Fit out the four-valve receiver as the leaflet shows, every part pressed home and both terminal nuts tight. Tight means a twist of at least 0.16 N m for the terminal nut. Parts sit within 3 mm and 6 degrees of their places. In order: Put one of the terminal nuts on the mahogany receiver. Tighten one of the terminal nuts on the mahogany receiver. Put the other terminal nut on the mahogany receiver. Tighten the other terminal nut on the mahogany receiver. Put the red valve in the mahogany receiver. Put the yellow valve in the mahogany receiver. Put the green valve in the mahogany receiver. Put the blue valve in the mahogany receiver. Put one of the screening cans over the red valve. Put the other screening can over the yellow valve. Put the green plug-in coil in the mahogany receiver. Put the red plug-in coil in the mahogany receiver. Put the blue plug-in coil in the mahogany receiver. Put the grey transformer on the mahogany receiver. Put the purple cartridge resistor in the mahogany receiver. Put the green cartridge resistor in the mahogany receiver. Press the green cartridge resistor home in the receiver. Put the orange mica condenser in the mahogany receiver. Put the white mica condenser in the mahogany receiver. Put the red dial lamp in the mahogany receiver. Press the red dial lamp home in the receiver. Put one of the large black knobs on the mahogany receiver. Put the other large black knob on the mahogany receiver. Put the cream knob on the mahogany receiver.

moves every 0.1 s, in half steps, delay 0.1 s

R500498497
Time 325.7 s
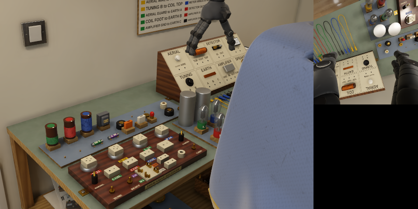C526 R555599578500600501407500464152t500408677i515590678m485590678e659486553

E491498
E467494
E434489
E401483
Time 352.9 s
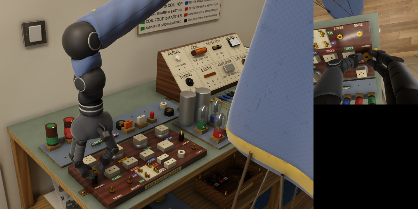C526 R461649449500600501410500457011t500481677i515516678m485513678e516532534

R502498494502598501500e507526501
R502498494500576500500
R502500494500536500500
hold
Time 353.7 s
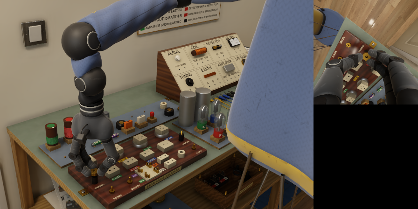C526 R461649449500600501404500527011t500481676i515516678m485514678e518539534

hold
Rt500509497i500490497m500493498
R501498496t500504499i500496499m500497499e499492502
R501498493500498500500t500499500i500501500m500501500e493482496
Rt500498500i500502500m500502500e494484498
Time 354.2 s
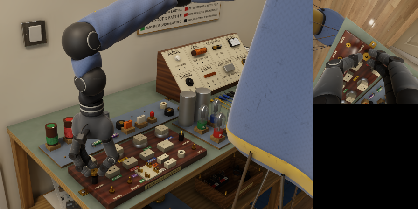C526 R461649449500600501404499526012t500481677i515517678m485514678e517538534

Rt500497500i500503500m500503500
Rt500496500i500504500m500504500
hold
Rt500499500
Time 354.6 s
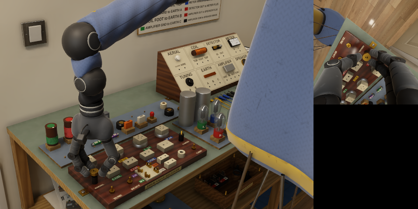C526 R461649448500600501403500526020t500477677i515520678m485518678e516536534

Rm500501499
Rm500501499
hold
Re498496499
Rm500499500e494484498
hold
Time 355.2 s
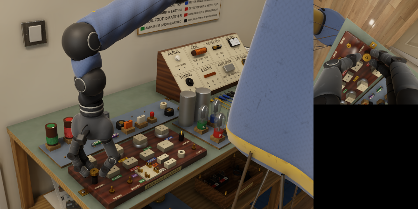C526 R461649448500600501403500526022t500476677i515521678m485520678e516535534

R500498497500498500500e503512500
R501500498500468500500e503510500
R502500501500428500500
R500500500500406500500
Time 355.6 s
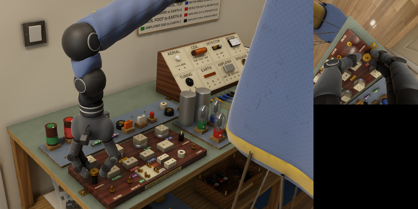C526 R461650448500600501400500509022t500476677i515522678m485520678e516535533

R501500498498402499500
R500502500500402497500e490462497
R499500502500402500500
R499500502500402500500
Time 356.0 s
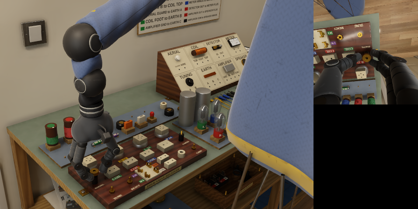C526 R461650449500600501421501439021t500476677i515522678m485520678e514528533

R500500500500402497500
R498500499500402497500e488462490
R496498499500402500500
R497496497498402499500e488460487
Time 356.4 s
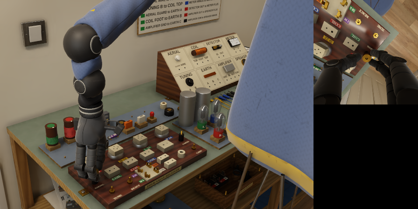C526 R461651449500600502482502402021t500476677i515522678m485519678e511520531

R497498497498402499500
R495498496498402499500e484458484
R498498496500402500500m500503501
R498496496500402500500i500501500e487456481
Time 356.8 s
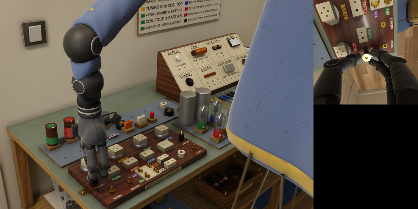C526 R460651449500600502554501416021t500476677i515522678m485519678e508511527

R498496496498400499500m500503500
R498498496498398499500e487454476
R500500494498398499500
R501498493498398499500
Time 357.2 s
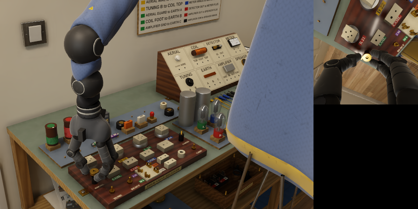C526 R459650448500600501597500476023t500476677i515522678m485522678e505501522

R502498494498398499500e486452467
R502498494498398499500
R501496496500398500500
R502498494498398499500
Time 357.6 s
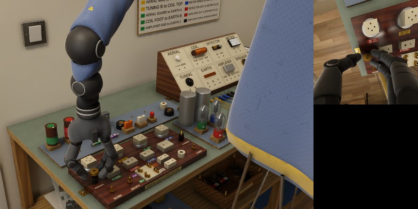C526 R459651447500600502586499551024t500476677i515523678m485523678e501490514

R504498495498398499500e486458457
R505498497498396499500
R505498497498398499500
R504498498498406499500
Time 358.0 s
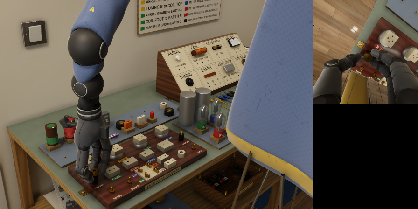C526 R460651447500600502526498597024t500476677i515523678m485523678e498480504

R503496500498412499500e497482482
R503496500498416499500e502504507
R506498500498416499500m500499500e502504507
R504498501498416499500e502508510
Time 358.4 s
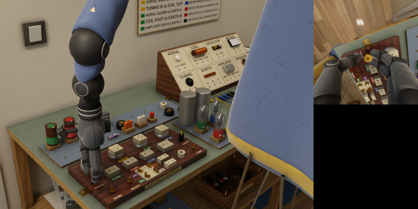C526 R461650447501600501460499592024t500476677i515523678m485523678e497476499

R504498501500430500500
R503498500500462500500e500502503
hold
hold
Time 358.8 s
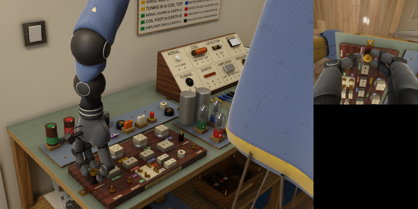C526 R461650447500600502427499568024t500476677i515523678m485523678e497476499

Rt500503500i500497500
Rt500506500i500495500
Rt500506500i500495500m500500501
Rt500506500i500499500m500501500
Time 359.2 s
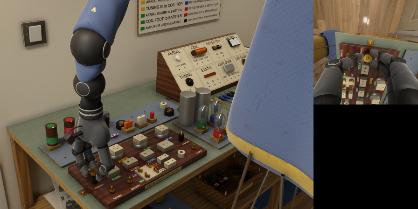C526 R461650447500600502427499569018t500480677i515520678m485523678e497476500

Rt500506500m500500499
Rt500502499i500497499m500497499
Rt500505497i500492497m500493498
Rt500507496i500491497m500491498
R501498498500502500500
R501498496500536500500i500494498m500493498
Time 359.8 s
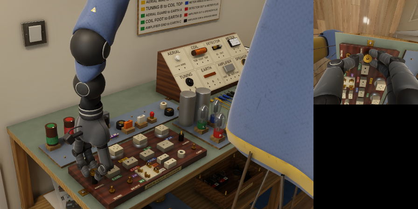C526 R461651447500600502427499569013t500484676i515518678m485522678e497476500

R500498497502578501500
R500498497500600503500t500508497i500494498m500492498
R500498497500604503500t500509497i500493498m500491498e514544548
R500498497502606501500t500510496i500492497m500490497
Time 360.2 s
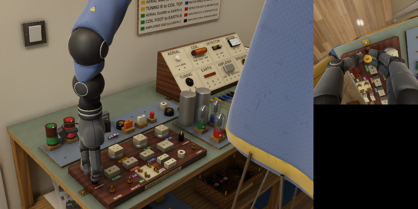C526 R460651447500600501476499597013t500484676i515518678m485522678e499482507

R500496497502606501500
R500498497502606501500t500510496i500491497
R501498498500606500500
R501496498500604500500
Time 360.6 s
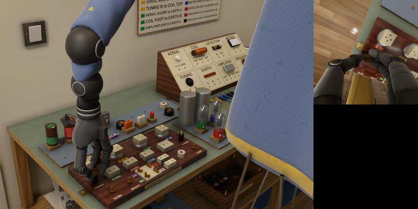C526 R459651448500600501552499585012t500485676i515517678m485522678e502493516

R503496497502604501500e514546530
R503496497502602501500
R503498497502602501500
R503496497502602501500
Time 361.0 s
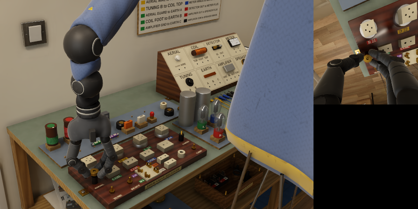C526 R459651449500600501597500525012t500484676i515517678m485521678e505503523

R503496497502600501500e513548519
R502498494500600500500
R502498494500600500500
R502496494502602501500e514544517
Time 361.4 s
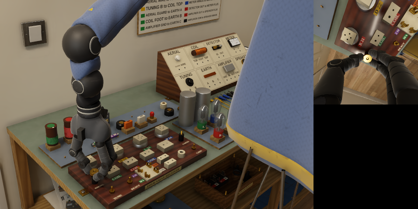C526 R460651449500600501588500452012t500484676i515516678m485520678e509513528

R502498494502602501500
R502496494502602501500
R501496496502600501500t500512495i500494498e514538512
R500498494502598501500
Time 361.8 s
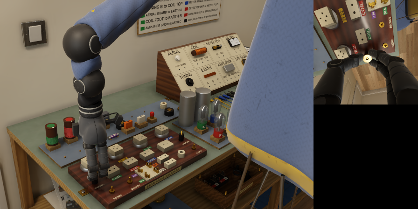C526 R461651450500600502530501405012t500483677i515516678m485520678e512523532

R501496493502596501500
R501496493500598503500
R500498494500598503500e514532509
R500496494500596500500
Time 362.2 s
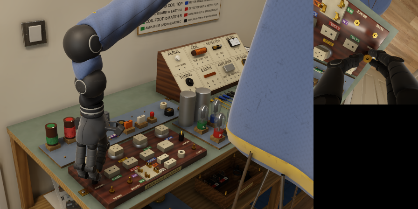C526 R461651449500600501459501409012t500484676i515516678m485520678e515531533

R500496494500596500500
R500498494502594501500
R500498494502592501500e506522500
R500496494502590501500e496488499
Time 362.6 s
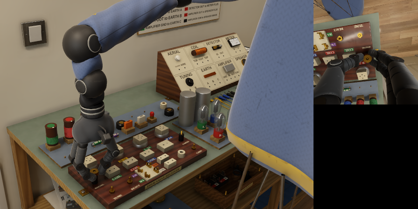C526 R462651448500600501410501457012t500484676i515516678m485521678e518538534

R498496493502592501500e494486498
R498498493502594501500
R498496496500566500500
R500496497500528500500
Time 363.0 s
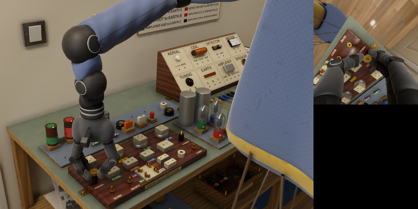C526 R462651448500600501401500517012t500484676i515516678m485521678e517539533

hold
Rm500492498
Rt500507498i500497499m500495499
Rt500503499i500498499m500498499e497490500
Rt500499500i500501500m500500499e493478499
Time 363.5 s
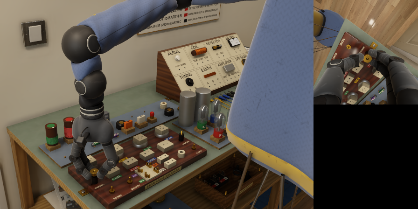C526 R462651448500600501404500529012t500484676i515517678m485521678e518540533

Rt500498500i500501500m500501500
Rt500498500i500503500m500503500
Rt500497499i500504500m500504500
hold
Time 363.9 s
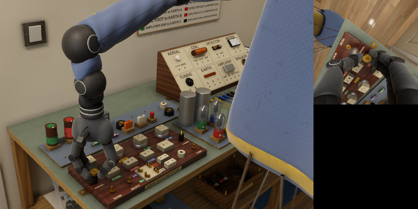C526 R461651448500600501404500529017t500481677i515519678m485523678e516537533

Rt500496500m500499500
Ri500501500m500497500
Ri500501500e499490502
Re494482498
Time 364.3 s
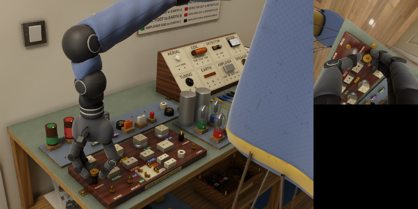C526 R461651448500600501404500528023t500477676i515522678m485524678e516537533

hold
Re504512501
R500498500500472500500
R502498501500432500500
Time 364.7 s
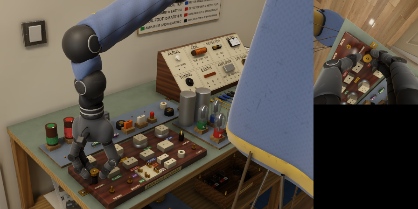C526 R461651448500600501404500528023t500477677i515522678m485523678e516536533

R500498500500410500500
R499498502500404500500e491468498
R499498502500402497500
R499498502500402497500e491462498
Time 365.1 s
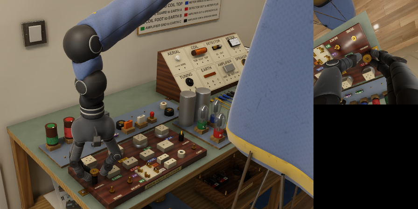C526 R461651448500600502405500469023t500477677i515522678m485523678e515531533

R499498502498402499500
R497498500500402500500e490460494
R497498497498402499500
R497498497498400499500
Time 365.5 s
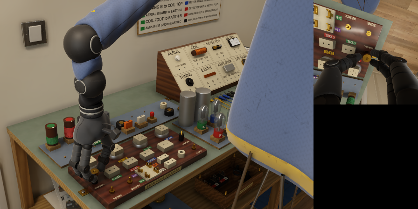C526 R461651449500600502451501413023t500477677i515522678m485523678e512522531

R498498499498400499500e488460487
R496498499500400500500
R495496496500402500500
R498498496498402499500
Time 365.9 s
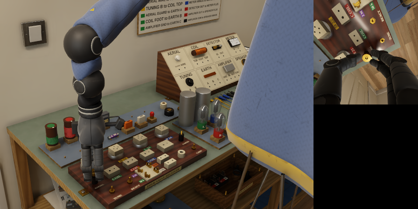C526 R460651449500600502524502403023t500477677i515522678m485523678e509513528

R500498497498402499500e485452477
R498498496498400499500
R497498495500398500500
R500498494498396499500e486454473
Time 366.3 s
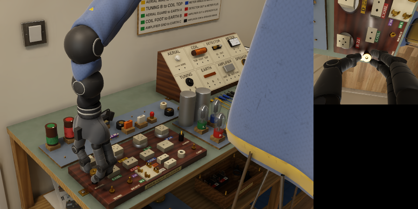C526 R460651449500600501583501445023t500477677i515522678m485523678e505503523

R501496493498396499500
R501496496498398499500
R502498494500398500500e486452464
R502498494500398500500
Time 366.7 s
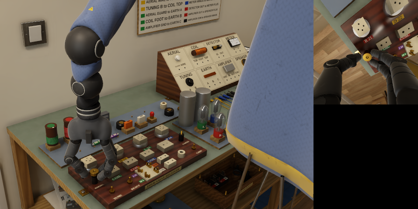C526 R459651448500600501598499520023t500477677i515523678m485523678e502493516

R502498494498396499500
R504498495498396499500e488458458
R504498498498398499500
R505498497498398499500
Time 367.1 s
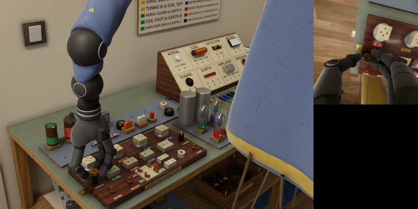C526 R460651447500600502556499583024t500477677i515524678m485523678e499483506

R504498498498404499500
R504498498498412499500e495484481
R504496498498416499500e502506510
R506498500498418499500e502506510
